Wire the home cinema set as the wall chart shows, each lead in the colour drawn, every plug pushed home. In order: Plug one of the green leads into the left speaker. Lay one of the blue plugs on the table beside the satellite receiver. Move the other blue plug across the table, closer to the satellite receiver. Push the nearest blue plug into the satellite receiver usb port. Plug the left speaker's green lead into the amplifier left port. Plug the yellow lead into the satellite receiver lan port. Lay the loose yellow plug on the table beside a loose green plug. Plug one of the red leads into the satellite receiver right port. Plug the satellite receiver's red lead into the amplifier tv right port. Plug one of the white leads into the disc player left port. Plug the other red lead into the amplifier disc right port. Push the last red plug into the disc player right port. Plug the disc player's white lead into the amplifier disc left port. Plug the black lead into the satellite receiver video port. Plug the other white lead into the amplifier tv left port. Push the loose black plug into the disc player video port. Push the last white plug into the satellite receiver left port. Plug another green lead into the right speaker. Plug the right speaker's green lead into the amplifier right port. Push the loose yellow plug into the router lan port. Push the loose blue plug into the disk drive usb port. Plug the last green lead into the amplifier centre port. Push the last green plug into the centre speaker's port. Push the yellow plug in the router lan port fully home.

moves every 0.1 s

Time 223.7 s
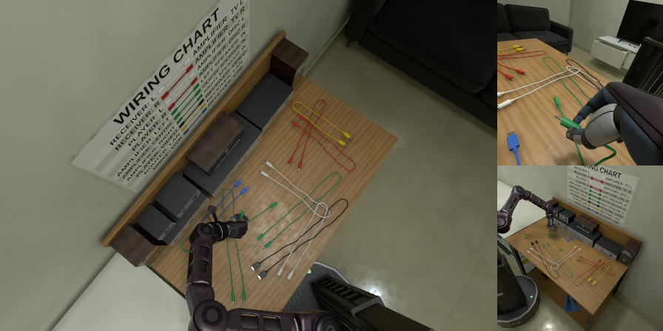C575 R492781274511587549598500478002t514529605i513549605m506538553r491536548l482535543e475708203

R485502487500482501500t502509497i501491497
R485501488500481501500t501507498i501492497
R486501488500481500500t501509497i501490496
R486502488500482500500t501507498i501492497
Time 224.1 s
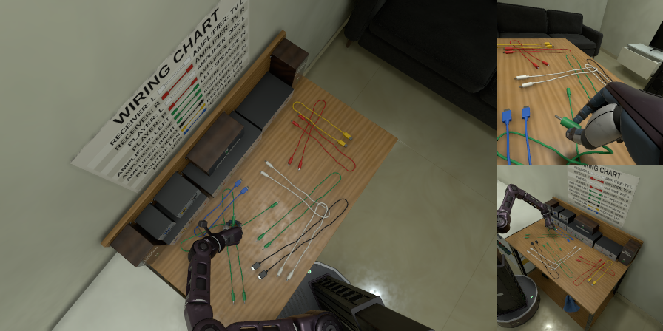C575 R485782269497587550600500506002t514528605i513549605m506538553r491536548l482535543e475706193

R486502488500482500500i501493498
R487501488500482500500t501508498
R487501489500482500500m500500501
R487501489500481500500
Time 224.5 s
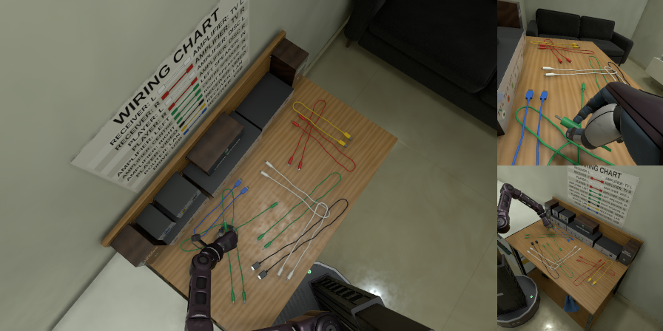C575 R478783264484587547594500533002t514529605i513549605m506538554r491536548l482535543e476705184

R487501489500482501500
R487501489500482501500
R487502489500482500500
R487502489500481500500
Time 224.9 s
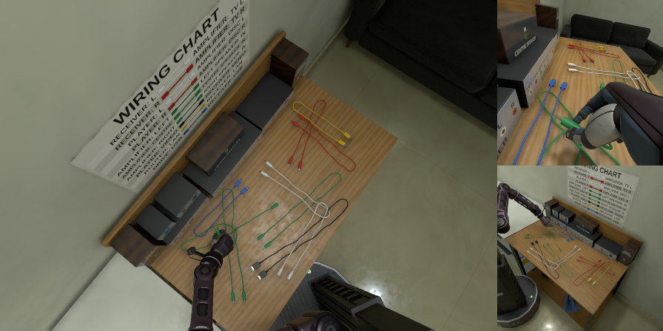C575 R472784260471587541582500558002t514529605i513549605m506538554r491536548l482535543e478704178

R486501490500481500500
R486501490500482500500
R486502489500482500500
R486502489500482501500
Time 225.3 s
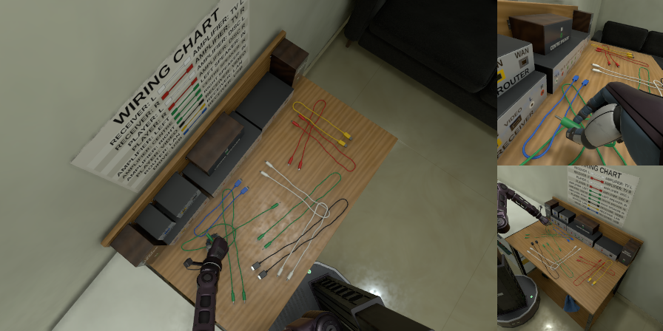C575 R465785255461587531563500578002t514529605i513549605m506538554r491536548l482535543e479704174

R486501489500481501500
R485501488500481500500
R484502488500482500500
R483502488500482500500
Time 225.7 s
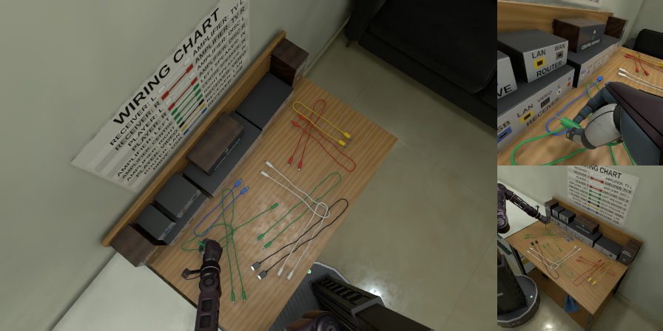C575 R458786250454587519539500592002t514529605i513549605m506538554r491536548l482535543e480704171

R482502487500482500500
R481502486500481500500
R479502485500481501500
R477502484500483501500
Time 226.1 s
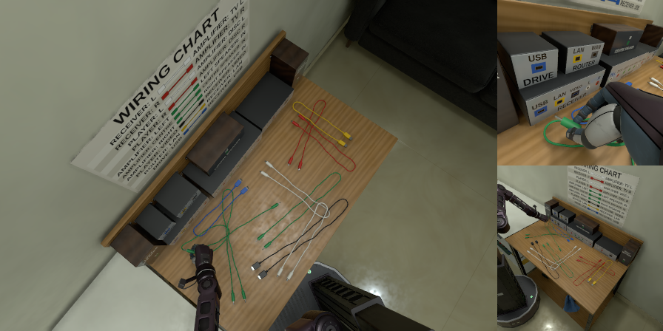C575 R448787243450587506512500599002t514529605i513549605m506538554r491536548l482535543e480706169

R470504479500488500500
R463505473500493500500e501503495
R459506470e501505493
R460506472500501501500
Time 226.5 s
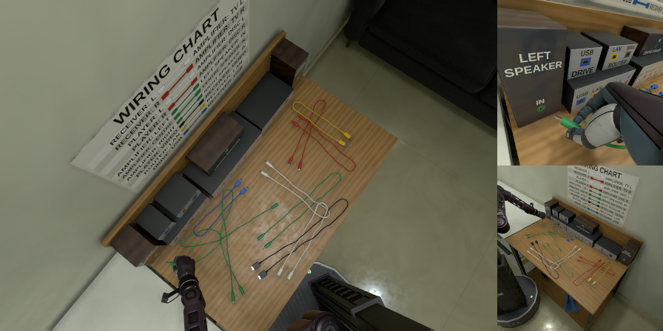C575 R432790232450587502503500600002t514529605i513549605m506538554r491536548l482535543e480707166

R471506481500508500500t502508498i501491497
R482506490500515500500t502510497i502489496m500500499
R491507497500518501500t502511496i502488495
R495508501500519501500t502513496i502487495e495514505
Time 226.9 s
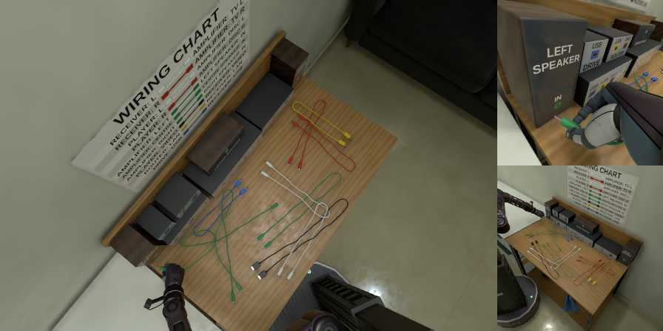C575 R424793229452587512525500597002t514529605i513548605m506538553r491536548l482535543e480715163

R498508504500519500500t502515495i502486494e493510512
R500507507500518500500t502510497i502491497m500500499e493513511
R502508510500514501500t501507498i501493498e493514511
R503509510500511500500m500499500
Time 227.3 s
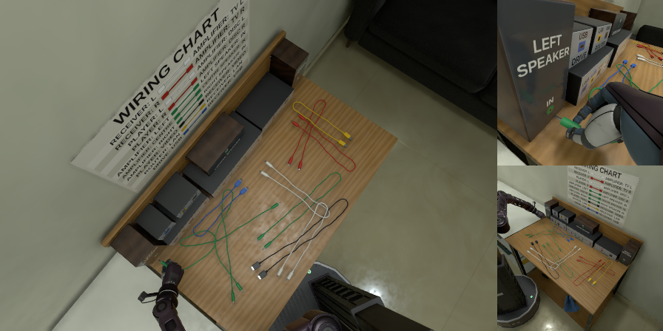C575 R424797233456587524547500588002t514529605i513549605m506538553r491536548l482535543e477720168

R503506507500506500500
Rm500500501
hold
hold
